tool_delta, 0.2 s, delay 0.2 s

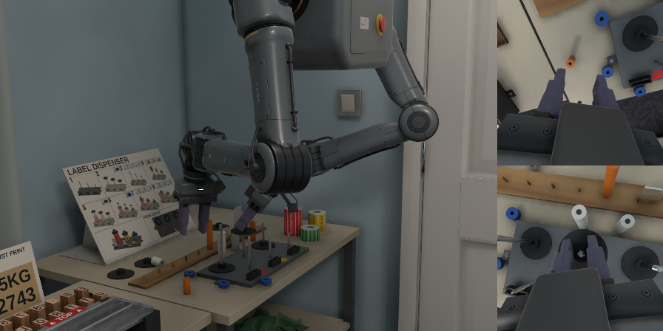R -27 459 1604, -58 80 12, 20 0 98, 21. L -143 408 1395, -12 99 8, 88 7 48, 40. Base. Camera 1347, 0 18 98, 100 2 0

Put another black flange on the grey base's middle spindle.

R475500534500500500479 L500500500500500500501
